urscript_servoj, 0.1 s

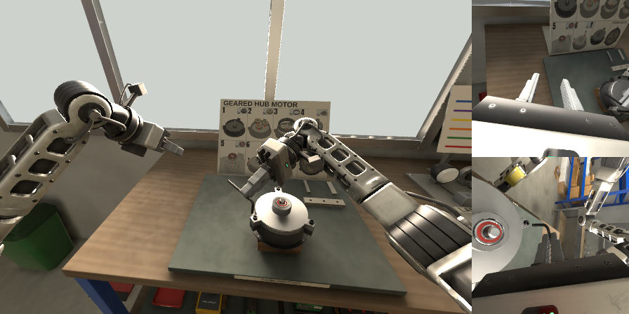R joints 67 10 -48 56 -65 106 -172, 449 14 162, -61 65 -45, -32 32 89, 4. L joints 53 45 -26 112 -122 88 18, 536 218 215, 65 -28 -71, -39 -92 0, 44. Torso joints 403. Base. Camera 130 9 441, 86 8 -51, 10 -100 0
servoj([1.1764, 0.1709, -0.8399, 0.9740, -1.1377, 1.8547, -3.0107]) # right
rq_move(245) # right
servoj([0.9220, 0.7782, -0.4586, 1.9551, -2.1319, 1.5379, 0.3131]) # left
rq_move(154) # left
set_torso([0.403])
set_base([0.000, 0.000, 0.0000])

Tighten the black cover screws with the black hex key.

servoj([1.1827, 0.1696, -0.8435, 0.9719, -1.1377, 1.8646, -3.0085]) # right
rq_move(255) # right
set_base([0.000, 0.000, -0.0002])
